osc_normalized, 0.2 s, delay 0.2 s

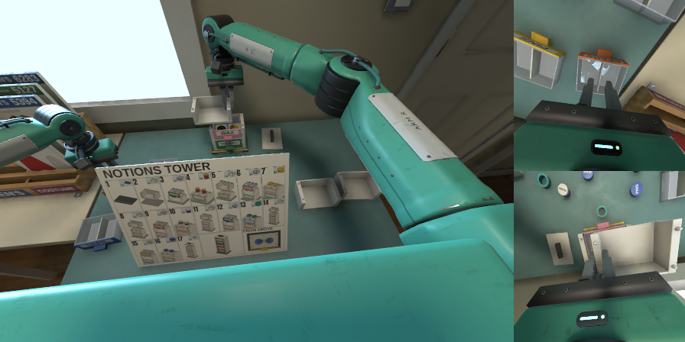R 702 31 187, -19 0 -98, 0 100 0, 12. L 536 428 75, -1 0 -100, -27 96 0, 22. Base. Head -6 54. Camera 128 -5 587, 58 -6 -81, -11 -99 0

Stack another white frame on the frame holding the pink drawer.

[-0.006, -0.063, -0.008, 0.000, 0.000, 0.000, 0.87, 0.000, 0.000, 0.000, 0.000, 0.000, 0.000, 0.60, 0.000, 0.000, 0.000, 0.000, 0.000]
